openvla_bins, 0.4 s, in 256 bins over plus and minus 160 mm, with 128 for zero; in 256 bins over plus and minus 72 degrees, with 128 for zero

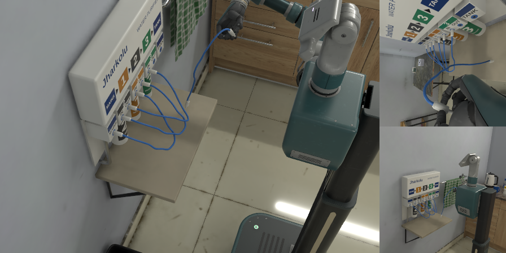R 144 -301 1578, 21 73 -65, -77 54 35, 2, tips 18 34 106, 20 57 108, 7 46 62, -10 44 55, -22 42 50. Camera 1436, 1 -60 -80

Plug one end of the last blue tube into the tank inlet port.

128 128 128 128 128 128 1 128 128 128 128 128 128 128 128 128 128 128 128 128 128 128
